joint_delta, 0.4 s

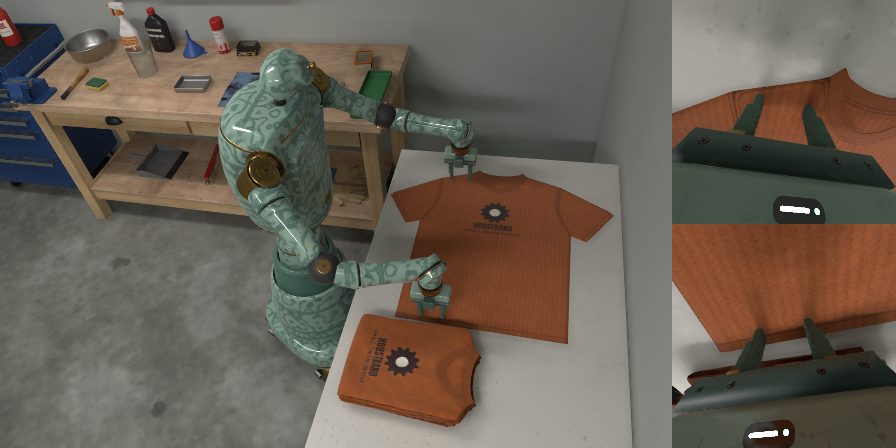R joints 56 34 -53 63 88 -102 -39, 558 -320 21, 1 0 -100, 100 1 1, 54. L joints 48 25 -32 65 76 -116 -37, 557 300 23, 0 1 -100, 100 -2 0, 54. Torso joints 352. Base. Camera 765 -1321 1486, -29 64 -71, 95 28 -14

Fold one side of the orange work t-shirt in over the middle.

R498499500497497504496500 L499498499495495507495500 B500500500
